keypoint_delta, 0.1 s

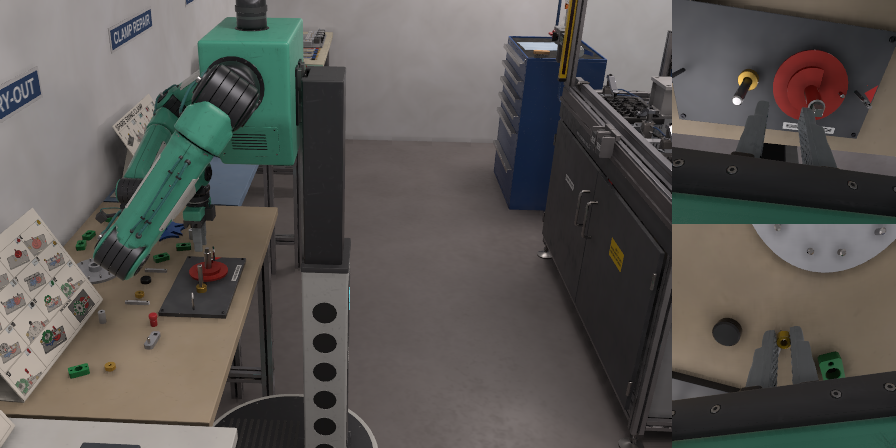R -550 967 1793, 0 100 -1, -46 1 89, 13. L -360 880 1720, 0 100 0, 10 0 99, 29. Base. Camera 1009, 0 43 90, 100 -1 0

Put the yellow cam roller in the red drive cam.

R529478501495500512505499489 L491508448500499498500499498 B500500500
